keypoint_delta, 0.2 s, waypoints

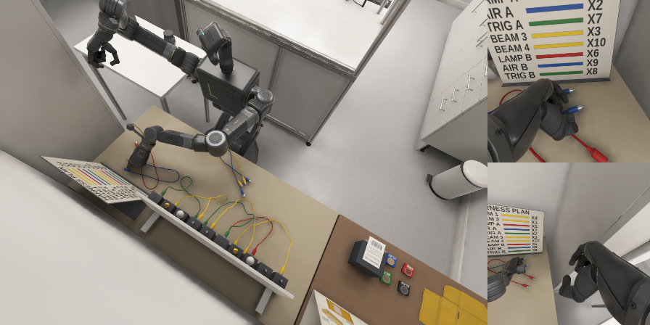R -482 703 745, 11 96 -25, -91 0 -41, 13, tips 17 27 106, 17 66 108, 6 44 74, -10 40 66, -21 39 59. L -473 1093 522, -51 85 14, 26 0 97, 12, tips 17 -28 106, 17 -66 108, 6 -43 74, -10 -40 66, -22 -39 59. Base. Camera 1105, 8 89 44, 100 -9 0

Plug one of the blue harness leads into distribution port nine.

R500500500496500498505500502t500500500i500500500m500500500r500500500l500500500 L494515501501500504499500495t499500500i500500500m499500500r500500500l500500500 B500500500
